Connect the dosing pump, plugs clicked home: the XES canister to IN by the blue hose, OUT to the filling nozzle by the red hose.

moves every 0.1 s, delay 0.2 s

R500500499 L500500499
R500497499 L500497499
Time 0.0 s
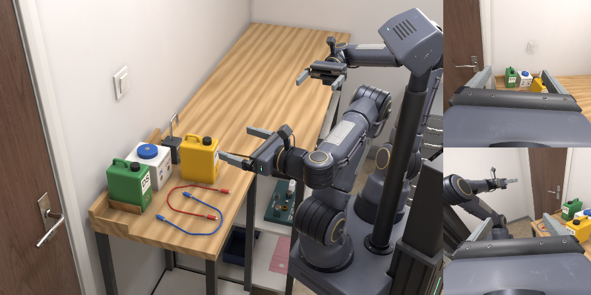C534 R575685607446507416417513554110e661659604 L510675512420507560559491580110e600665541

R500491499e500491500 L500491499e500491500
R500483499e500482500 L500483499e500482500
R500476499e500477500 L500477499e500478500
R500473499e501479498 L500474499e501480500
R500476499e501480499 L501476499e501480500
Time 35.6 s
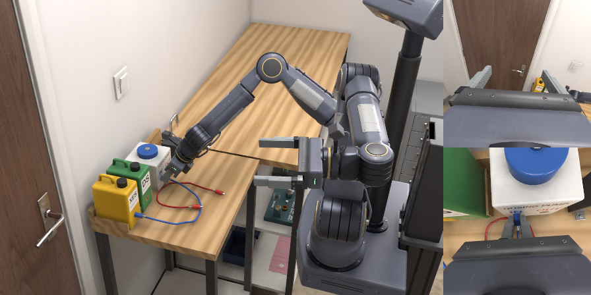C534 R453767592447583518531499595014e540668604 L520653460401507515514491599110e586643529

hold
hold
hold
R501499500500500500517
hold
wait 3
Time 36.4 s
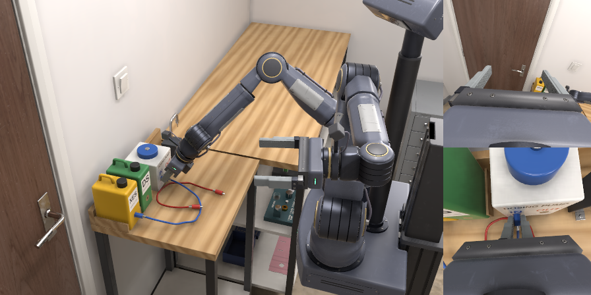C534 R453767592447583518531499595022e540668604 L520653460401507515514491599110e586643529

R501499499
R502499499500499501500
R504498499500495502500
R506495498501490503500
R509493498501483505500
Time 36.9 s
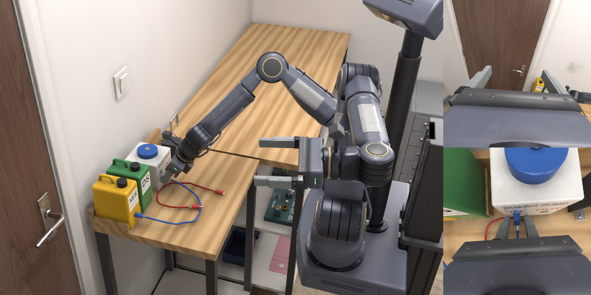C534 R453767592447583517530500595031e540668604 L520653460401507515514491599110e586643529

R511490497501478507500
R514488496500475507500
R516487494499473507500
R517488496499473507500
R517487495498473507500
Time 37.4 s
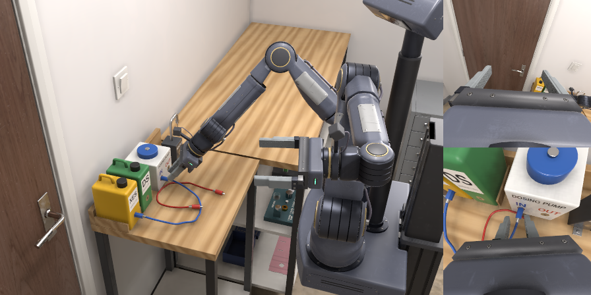C534 R458762590435576495493500600031e547662609 L521653460401507515514491599110e586643529

R517486495497473506500e514493511
R518486495497472506500e511495508
R518487496497472505500e507497505
R518485495497473504500e504499504
R518485496497473502500e502501504
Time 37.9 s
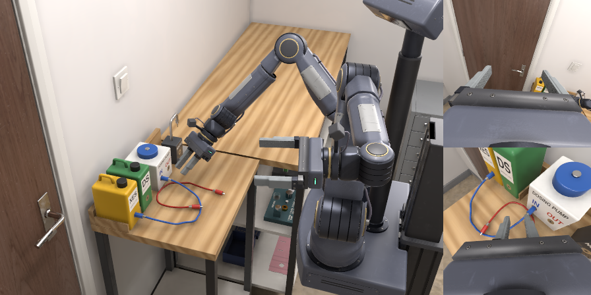C534 R468755588439567459444499583031e556658618 L521653460401507515514491599110e586643529

R518484497498472501500
R518484498498471501500
R519483498498471501500
R519484499499472500500
R518488499500473499500
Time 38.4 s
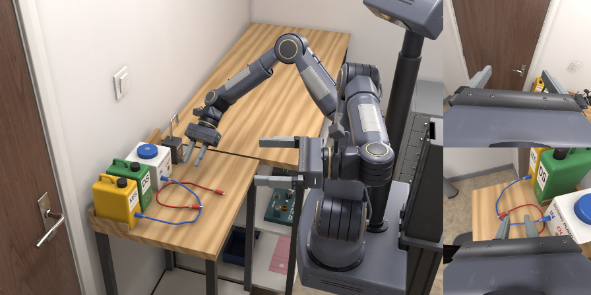C534 R476748587462564433413499549031e557659619 L521653460401507515514491599110e586643529

R520496497501472500500
R521505495502472500500
R519511495503472500500
R516515495504472500500
R514518495505472501500
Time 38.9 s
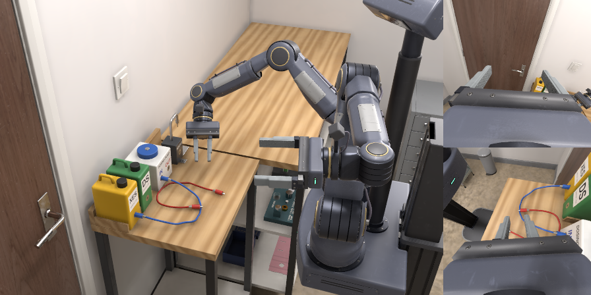C534 R487745586505565424400500493031e551665619 L521653461401507515514491599110e586643529

R512519496505473502500
R511519497505473503500
R510519498505473504500
R509519498506472504500
R508518498505473505500
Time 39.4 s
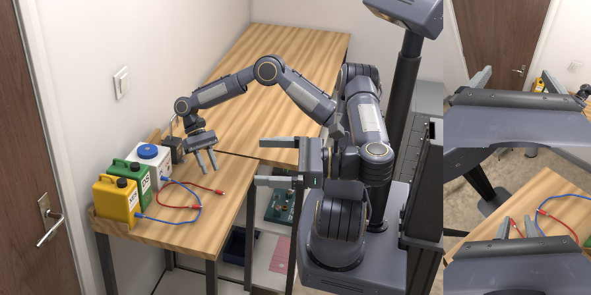C534 R493754584536571440414500449031e540674612 L520653460401507515514491599110e586643529

R507516499505475505500
R506513500504478505500
R504509500502484504500
R502505500501491503500
hold
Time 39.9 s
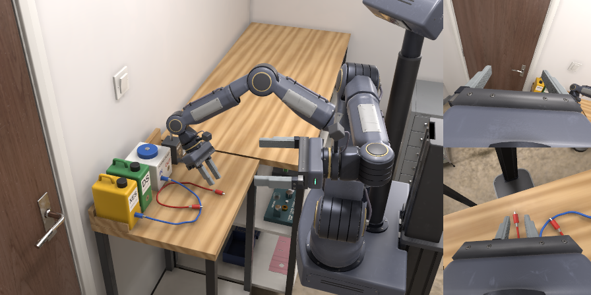C534 R497764584552580470451500413031e534678603 L520653460401507515514491599110e586643529

hold
R503507500
R505514500501500500500
R506518500
R506519499
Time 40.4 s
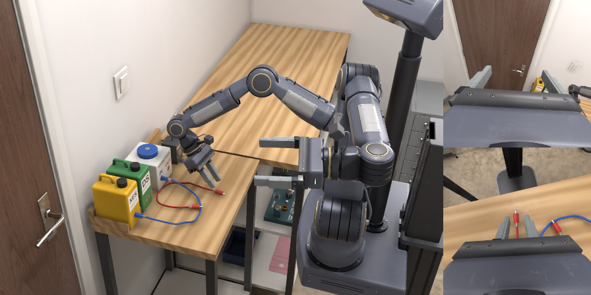C534 R498767584553581473455500411031e534678602 L521653460401507515514491599110e586643529

R505515499
R503508500
R502504500
hold
hold
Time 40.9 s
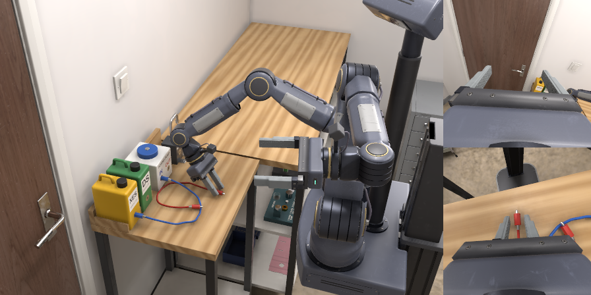C534 R500775584553581474455500411031e533681602 L520653460401507515514491599110e586643529

R501499499500500500470
hold
hold
hold
hold
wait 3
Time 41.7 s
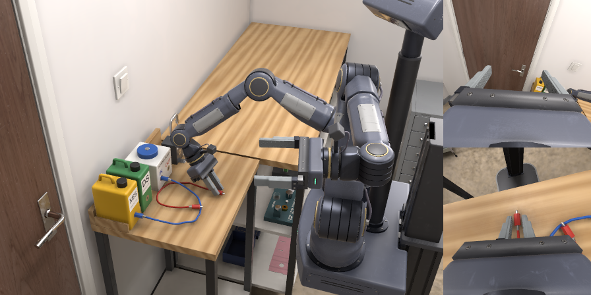C534 R500775583553581474455500411015e532681602 L520653460401507515514491599110e586643529

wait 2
R501498504500496500500
R501496510500491500500
R502492518500484500500
R503489526500477500500
R505486530500474500500
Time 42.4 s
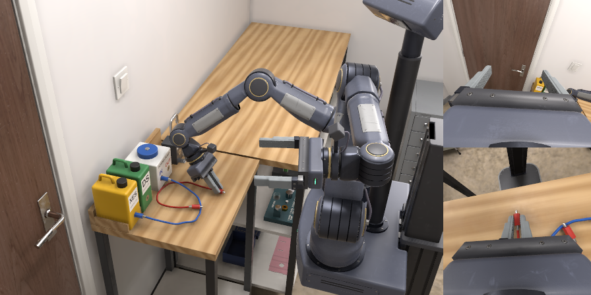C534 R500774585554581477461500408013e532682602 L520653460401507515514491599110e586643529

R506485532501473500500
R507484533501471500500
R508483532500472500500
R509482533500472500500
R510481533501472500500
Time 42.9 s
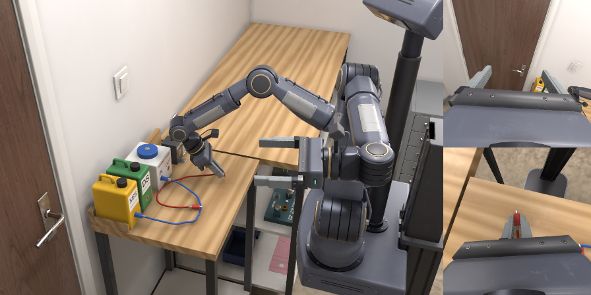C534 R502767602559581505508500400013e534677601 L520653460401507515514491599110e586643529

R511480533501472500500
R512479533500473500500
R513478533500473500500
R514477533500472500500
R515476533500472500500
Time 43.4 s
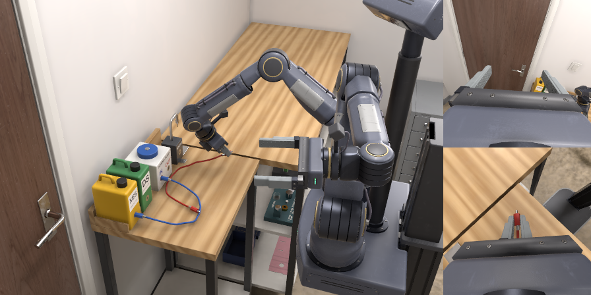C534 R508757620548581534557501418013e543664603 L520653460401507515514491599110e586643529

R516475534500473500500
R518474535501472500500
R518473534501472501500
R520472535500472501500
R520471534500473500500
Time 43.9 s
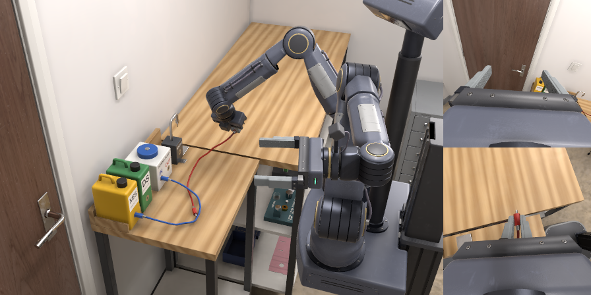C534 R515745637527581552588500453013e563648609 L521653460401507515514491599110e586643529

R520471533500473500500
R519473531500475500500
R518476527501479500500
R514481520501484500500
R510487514500488500500
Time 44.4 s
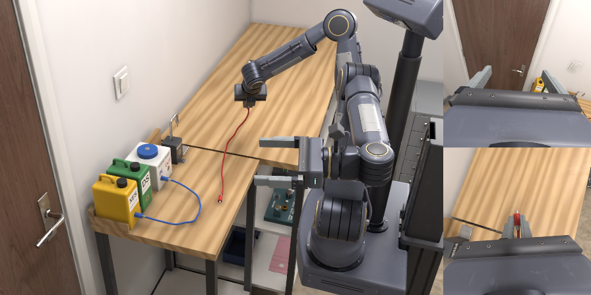C534 R527729657494581558600501509013e594637612 L521653461401507515514491599110e586643529

R506491508500493500500
R503495503
R501498500500499500500
hold
hold
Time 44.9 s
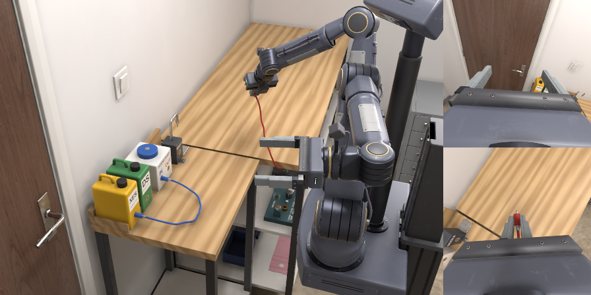C534 R532723664483581557596501527013e605635611 L521653461401507515514491599110e586643529

hold
hold
hold
hold
hold
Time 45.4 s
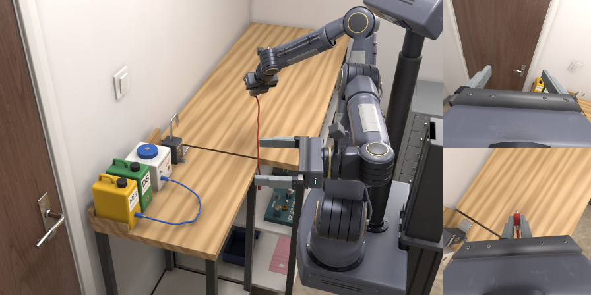C534 R532723664483581557596501528013e606635611 L521653461401507515514491599110e586643529

hold
hold
hold
hold
hold
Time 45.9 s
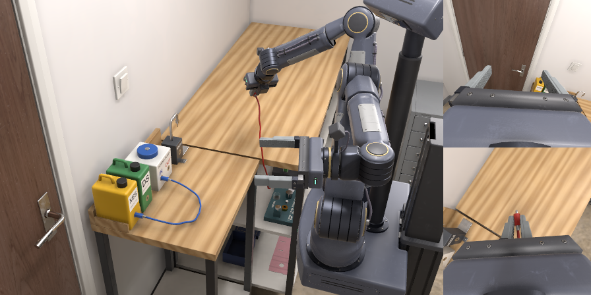C534 R532723664483581557596501528013e606635611 L521653461401507515514491599110e586643529

hold
hold
hold
hold
hold
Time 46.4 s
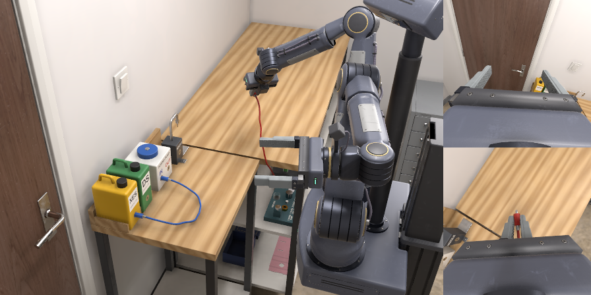C534 R532723664483581557596501528013e606635611 L521653461401507515514491599110e586643529

hold
hold
hold
hold
hold
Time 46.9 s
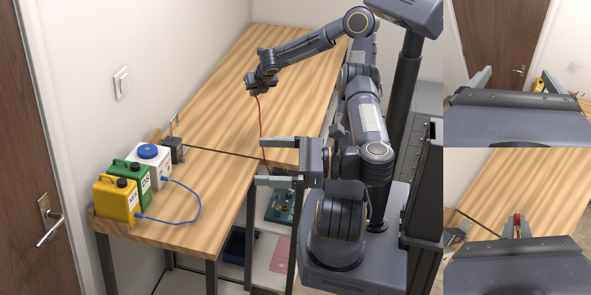C534 R532723664483581557596501528013e606635611 L521653461401507515514491599110e586643529

hold
hold
hold
hold
hold
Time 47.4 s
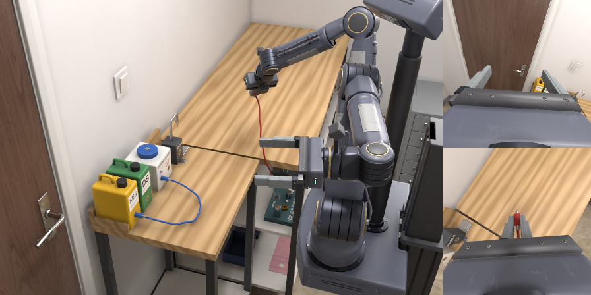C534 R532723664483581557596501528013e606635611 L521653461401507515514491599110e586643529

hold
hold
hold
hold
hold
